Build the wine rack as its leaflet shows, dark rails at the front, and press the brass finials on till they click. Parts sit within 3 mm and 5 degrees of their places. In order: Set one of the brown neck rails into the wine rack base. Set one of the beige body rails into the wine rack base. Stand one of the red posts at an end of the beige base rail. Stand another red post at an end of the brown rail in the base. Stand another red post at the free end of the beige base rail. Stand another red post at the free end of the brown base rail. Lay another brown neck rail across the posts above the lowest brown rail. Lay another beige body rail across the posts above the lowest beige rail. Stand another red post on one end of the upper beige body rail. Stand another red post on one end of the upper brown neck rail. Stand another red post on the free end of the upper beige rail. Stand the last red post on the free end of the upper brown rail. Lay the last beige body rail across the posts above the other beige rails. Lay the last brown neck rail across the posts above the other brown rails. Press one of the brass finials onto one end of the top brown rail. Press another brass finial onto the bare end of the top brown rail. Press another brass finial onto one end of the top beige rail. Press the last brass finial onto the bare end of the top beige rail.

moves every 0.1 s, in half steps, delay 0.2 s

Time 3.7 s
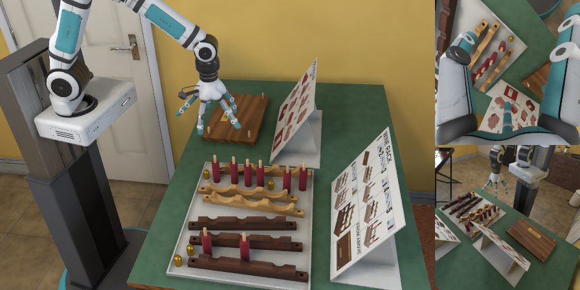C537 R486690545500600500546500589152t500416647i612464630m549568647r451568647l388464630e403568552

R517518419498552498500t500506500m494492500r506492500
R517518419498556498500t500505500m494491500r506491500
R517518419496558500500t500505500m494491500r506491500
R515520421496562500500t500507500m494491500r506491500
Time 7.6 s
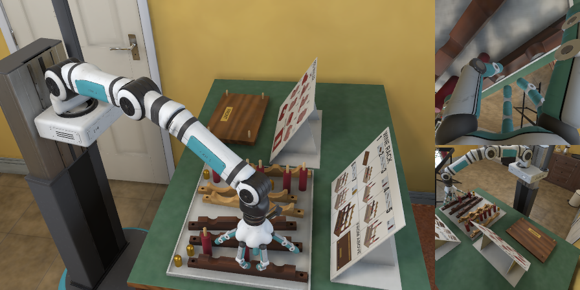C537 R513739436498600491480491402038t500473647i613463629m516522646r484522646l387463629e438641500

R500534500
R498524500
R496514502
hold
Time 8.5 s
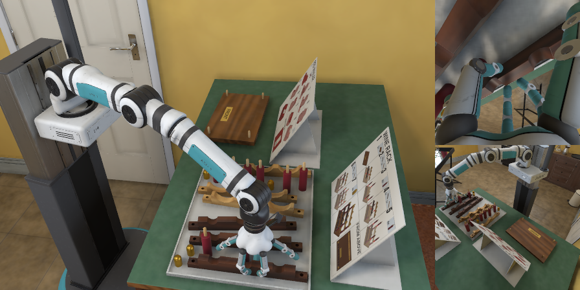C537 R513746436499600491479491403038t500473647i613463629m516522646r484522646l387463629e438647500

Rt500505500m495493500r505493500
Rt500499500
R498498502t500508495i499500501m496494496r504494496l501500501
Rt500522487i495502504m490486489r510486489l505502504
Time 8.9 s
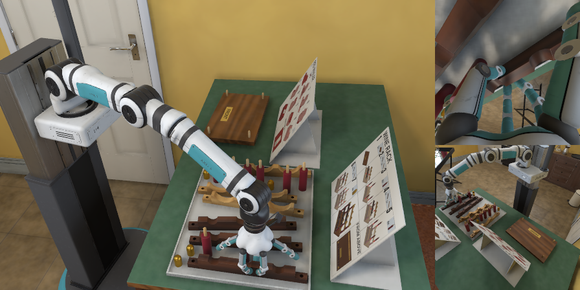C537 R513746436499600491479491403025t500479648i613463629m512517648r488517648l387463629e438647500

Rt500532477i494502505m486479482r515479482l506502505
R498486502t500534475i494502505m485477481r515477481l506502505
R498468502t500533475i494502505m487476482r512476482l506502505
R498440502t500533475i494502505m489476482l506502505
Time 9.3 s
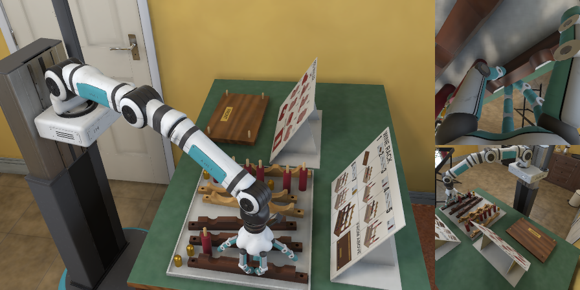C537 R513747436499600492479492403019t500481646i608465633m508515645r492515645l392465633e438647500

R498412504500498500500i494502504m490475482r511475482l506502504
R497392510i494502504l506502504
R496388520i493502504r510474482l507502504
R494390532500498500500i493502504m491475483l507502504
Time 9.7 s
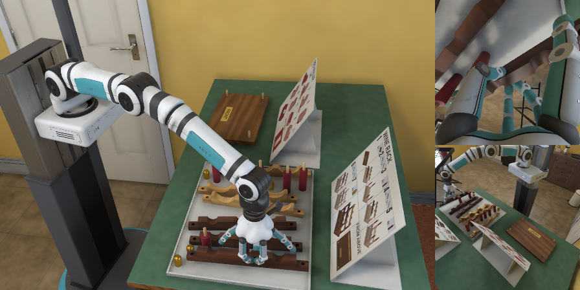C537 R513736436499600491480491402019t500482646i602467638m507515645r492515645l398467638e438637500

R493394543500494502500i493502504m491474483r509474482l507502504
R491404559502492502500i494502503m492474483l506502503
R489416575502492502500
R488434589502490502500
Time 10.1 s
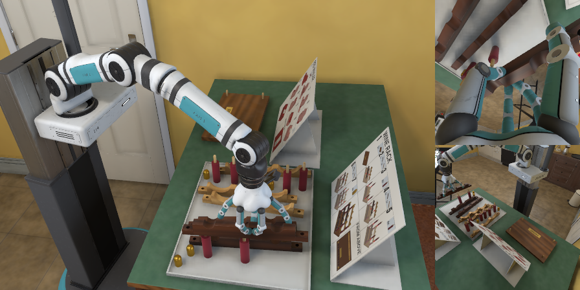C537 R512710444499600491483491402019t500482646i593470643m508515645r492515645l407470643e435617505

R488452601502486502500i498501501m493474483r508474482l502501501
R488472607502482502500
R485486609502482502500
R485500611502480502500m494474483r507473482
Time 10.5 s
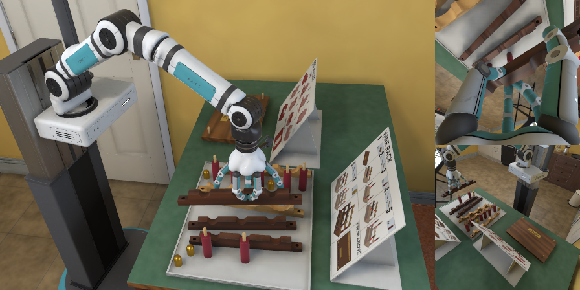C537 R510698463499600492492492401019t500482646i590471645m508515645r492515645l410471645e430598516

R485508611502480502500
R485512609502478502500
R485512609502478502500t500533474m495473484r506473483
R485514609502478502500
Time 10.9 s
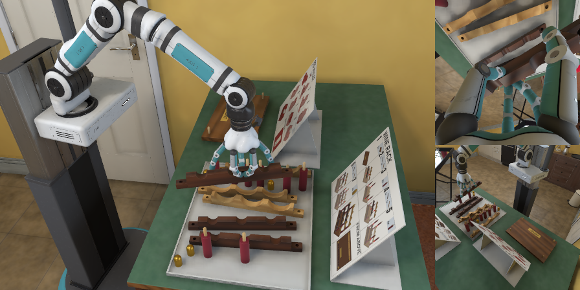C537 R507699488499600492507492401019t500481646i589471645m508515645r492515645l411471645e426588528

R487514609502476502500
R487512609502476502500m496473484r505473483
R485512609502476502500
R486512607502474502500
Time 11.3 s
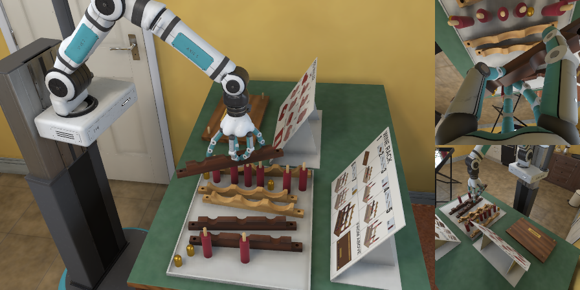C537 R505702512499600492525492403019t500481646i589471645m508514645r492514645l411471645e424583538

R484514607504474502500m497473484r504473484
R485514609504474500500
R485514609502474500500
R485514609502474502500t500534474m498473485r503473484
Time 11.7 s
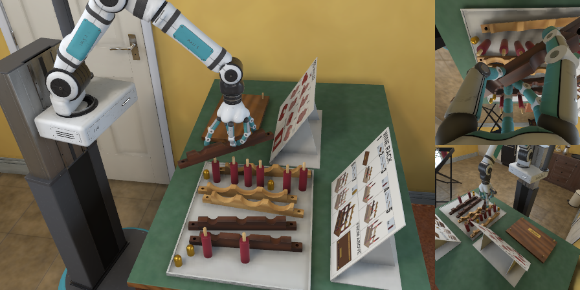C537 R503706535499600493543494410019t500481646i589471645m508514645r492514645l411471645e423580547

R485514609502474502500
R486512607502474502500
R486512607502474502500m499473485r501473484
R485514609502474502500
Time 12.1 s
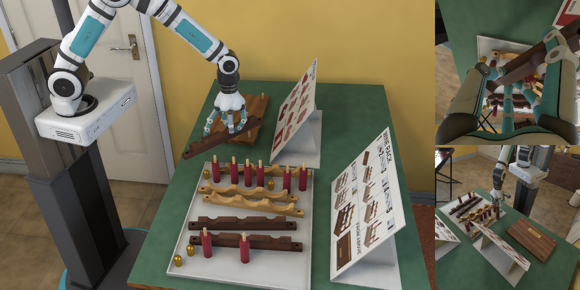C537 R500709559500600493560495420019t500481646i589471645m509514645r492514645l411471645e423580557

R485514609502474500500
R486512607502474500500t500534473m500473485
R486512607502476502500
R487512609502476502500m501473485r500472484
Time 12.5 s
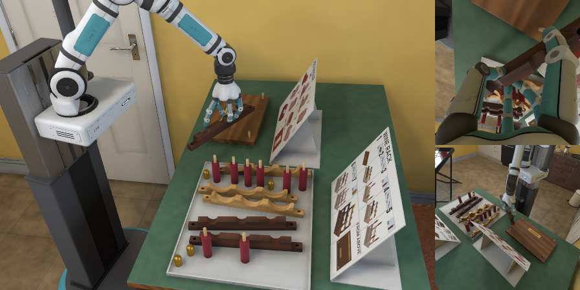C537 R498713583500600494574496433019t500481646i589471645m509514645r491514645l411471645e424582567

R485514609502476500500
R486512607502478500500
R486512607502480500500m502473486r499472485
R485512609502480500500
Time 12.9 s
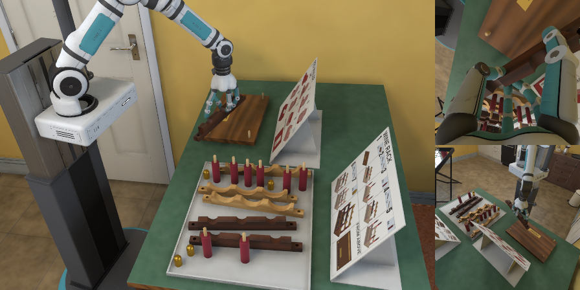C537 R495717607500600494585497447019t500481646i589471645m509514645r491514645l411471645e425586578

R485514609502480502500
R486516607502482502500
R486516607502484500500m503473486r498472485
R486518605502486500500
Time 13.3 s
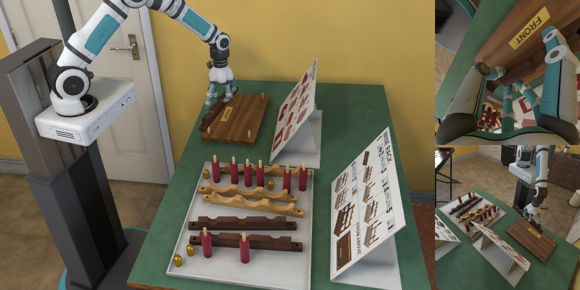C537 R493720628500600495591498459019t500481646i589471645m509514645r491514645l411471645e426592590

R487522599500486500500
R489524581500490500500m504473486r497472485
R492524555502494500500
R495518528
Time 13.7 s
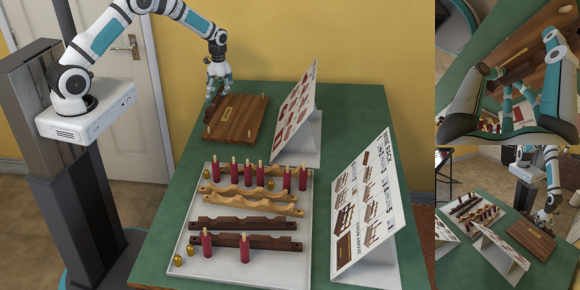C537 R491725653500600495596499471019t500481646i589471645m509514645r491514645l411471645e427602602

R497506508m505473487r496472486
hold
hold
hold
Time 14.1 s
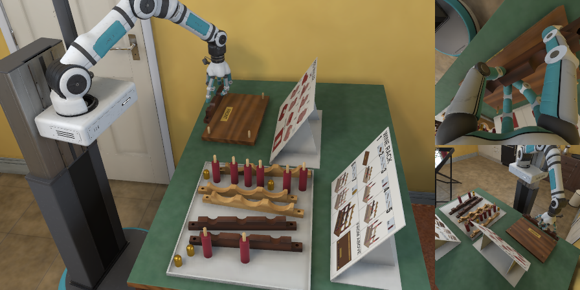C537 R490729659500600496596499472019t500481646i589471645m509514645r491514645l411471645e427607606

hold
R498496496
hold
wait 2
R494498495498496498500
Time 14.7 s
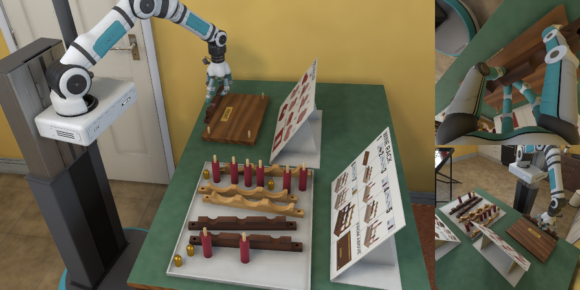C537 R490729659500600496596499472019t500481646i589471645m509514645r491514645l411471645e427607606

R493502493
R493506495
R496510498
R498518500
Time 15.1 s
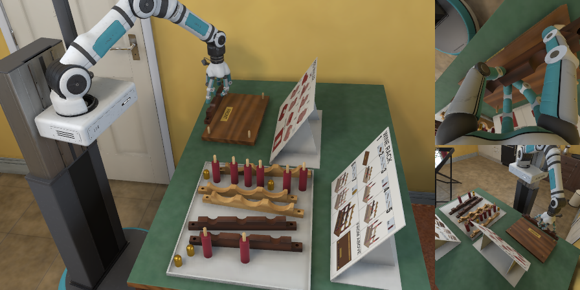C537 R490729658501600495596498474019t500481646i589471645m509514645r491514645l411471645e427607606

R498526500
R498522498t500535472m506473487
R496512498
R496506498
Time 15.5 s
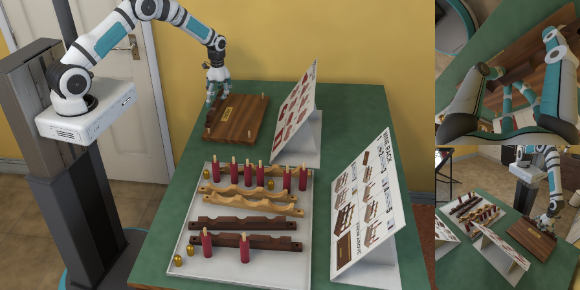C537 R490735658501600495596498474019t500481646i589471645m509514645r491514645l411471645e428609607

R496506498
hold
hold
hold
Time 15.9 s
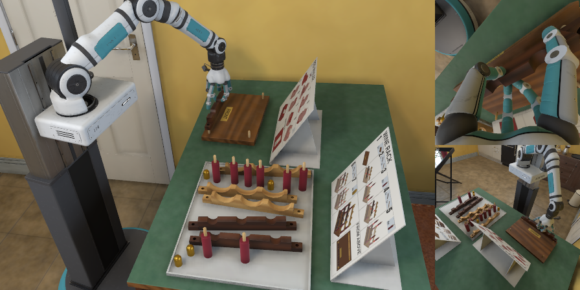C537 R490737658501600495596498474019t500481646i589471645m509514645r491514645l411471645e429611607

R498504498
R498510498
R498516498
R498518498
R496516498
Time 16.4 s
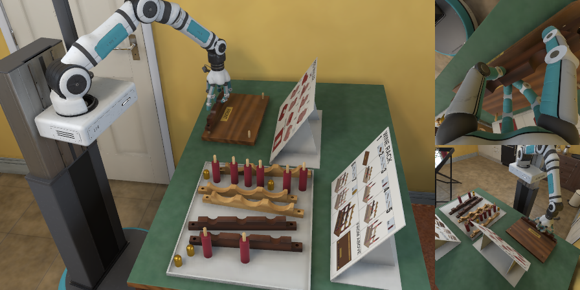C537 R490738658501600495596498474019t500481646i589471645m509514645r491514645l411471645e429612608

R496512498
R496508498
R498506498
hold
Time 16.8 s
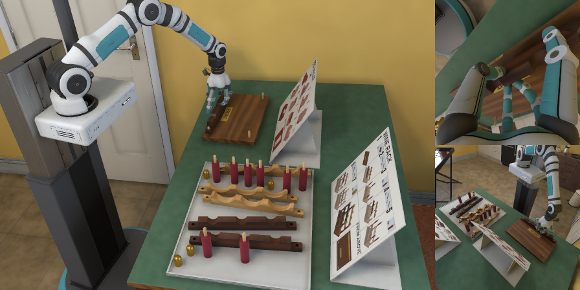C537 R490742658501600495596498474019t500481646i589471645m509514645r491514645l411471645e430614608

hold
R498500498t500528480m502480491r499479490
Rt500511495m500494498r501494498
Rt500499500m501500500r499500500
Rm501500500r499500500
Rm501500500r498500500
Rt500500499m501500500r498500500
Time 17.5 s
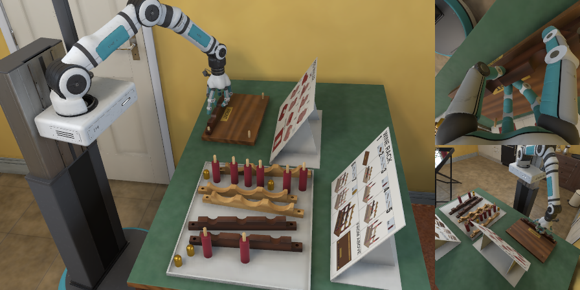C537 R490743658501600495596498474021t500479647i589471645m509515645r491515646l411471645e430615609

Rt500498500m503502500r497502500
Rt500494499i508497496m506506500r494506500l492497496
Rt500493500i513496492m507507501r494507501l487496492
Rt500497500i513496492m504505501r496505501l487496492
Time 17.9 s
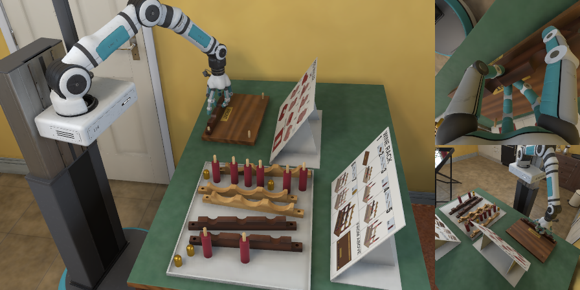C537 R490743658501600495596498474025t500477646i589471645m510516645r489516646l411471645e430615609

R496494498500498498500i512496492l488496491
R497480494i509497494l491497494
R500464486500498500500i507497494l494498495
R507452460502494500500i506498495l495498496
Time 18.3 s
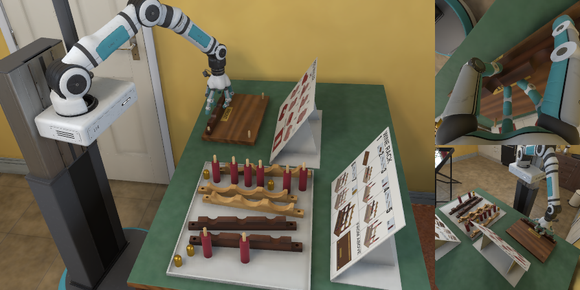C537 R490743658501600495597498474039t500472646i603467637m516522646r484522646l397467637e430615608

R510448431502488500500l495498496
R512454409502482500500l497499498
R516466399502478500500l499500499
R516476395502476500500
